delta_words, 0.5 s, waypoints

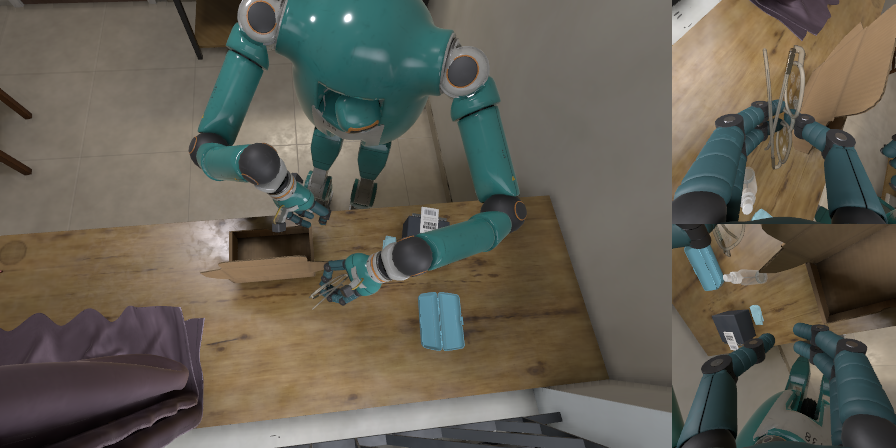R -14 753 273, 40 91 -11, -88 42 24, 20, tips 0 -19 145, 12 18 146, -12 18 147. L 18 776 122, -64 76 -12, -49 -28 82, 0, tips 0 9 145, 12 -6 146, -12 -7 146. Base. Camera 1354, 5 94 33, 100 -5 0

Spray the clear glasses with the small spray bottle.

R left 1 tipaway 0 close 1t500500500i500500500m500500500 L right 0t500493497i500504498m500507497 B509492556
